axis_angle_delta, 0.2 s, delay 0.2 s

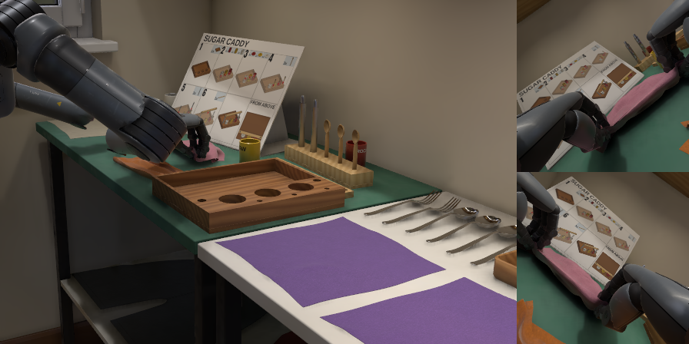R 564 -171 830, 45 -8 -89, 87 -17 46, 0, tips 17 35 122, 24 48 124, 6 45 123, -13 47 121. L 626 2 829, 40 -21 -89, -79 42 -45, 0, tips 18 -44 122, 25 -58 123, 6 -52 125, -13 -51 121. Base. Camera -591 -1310 1264, 74 61 -29, 64 -77 2

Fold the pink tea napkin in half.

right position: -0.4 0.1 -0.2; rotation: -0.04 -1.00 -0.02 1.2; thumb: 0.5 3.3 -1.6; index: -0.2 -2.2 -1.2; middle: 0.0 -0.9 -0.5; ring: 0.0 0.0 0.0
left position: -0.4 0.1 -0.3; rotation: -0.37 -0.93 -0.04 1.4; gripper: 0.1; thumb: 0.4 -3.2 -1.9; index: -0.1 1.6 -0.7; middle: 0.0 1.3 -0.6; ring: 0.0 0.0 0.0
base: 0.0 0.0 0.0
